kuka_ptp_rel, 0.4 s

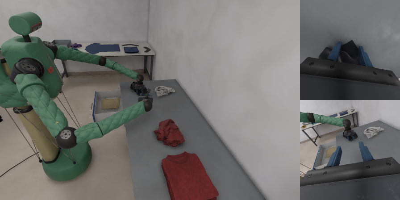R joints 54 53 -52 86 139 -59 105, 873 -285 1127, 15 96 -24, 99 -15 0, 50. L joints 64 31 -79 71 69 -80 114, 917 201 813, 0 0 -100, -96 26 0, 48. Torso joints 783. Base. Camera 655 -1284 1814, 21 78 -58, 97 -22 5

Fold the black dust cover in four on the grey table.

R: PTP_REL {A1 0.01, A2 -0.03, A3 -0.01, A4 -0.05, A5 0.00, A6 -0.02, A7 0.00}
L: PTP_REL {A1 0.01, A2 -0.07, A3 -0.04, A4 -0.09, A5 -0.01, A6 -0.09, A7 0.01}
L: GRIP(41.3)
